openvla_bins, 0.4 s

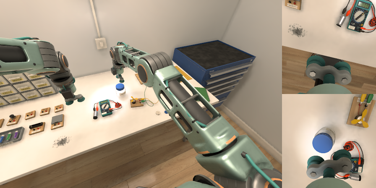R -137 -99 783, -7 64 77, 56 66 -50, 40. L -294 31 535, 0 71 70, 93 -27 27, 40. Camera 1410, 0 -71 -70

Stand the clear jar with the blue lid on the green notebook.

127 130 131 128 131 133 255 128 128 128 128 128 128 255
